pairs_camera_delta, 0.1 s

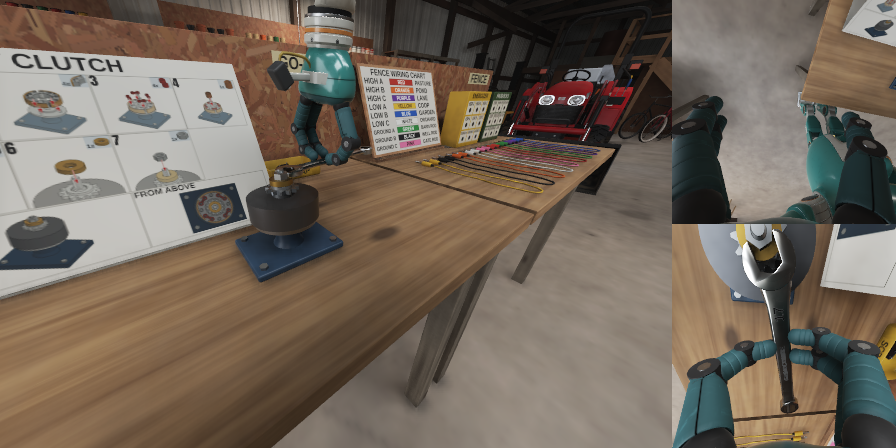R -21 -103 369, -7 81 58, -70 -46 55, 11, tips 0 -16 130, 12 12 131, -12 13 131. L -489 -131 -203, 0 87 50, 70 -36 62, 126, tips 0 75 145, 12 -74 147, -12 -74 147. Base. Head -46 30. Camera 212, 0 -87 -50

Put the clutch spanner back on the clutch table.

R: position x=+0 y=-1 z=+1 rotation rx=+0.0 ry=+0.2 rz=+0.2 grip=-11 thumb thumb_x=+0 thumb_y=+12 thumb_z=-7 index index_x=+0 index_y=-11 index_z=-7 middle middle_x=+0 middle_y=-12 middle_z=-8 | L: position x=+0 y=+0 z=+0 | base forward=+0 left=+0 turn_left=+0.0
